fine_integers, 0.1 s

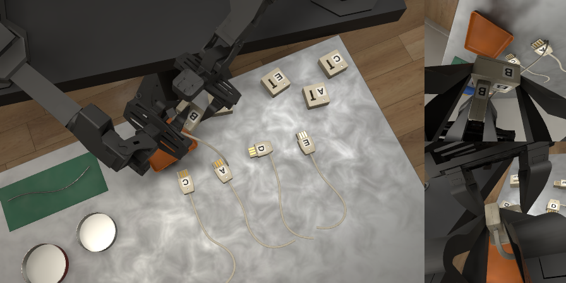R 366 -14 178, -53 62 -58, 77 64 -2, 15. L 365 6 148, 34 -47 -81, 80 60 -2, 54. Camera 705 -3 1096, -27 4 -96, 22 98 -2
36635,-1435,17825,-9603,-20071,-4669,1489,36476,566,14777,11395,23009,-3875,5418

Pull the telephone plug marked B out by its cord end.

36597,-1288,17931,-9630,-20224,-4628,993,36479,661,14574,11423,23058,-3829,4940
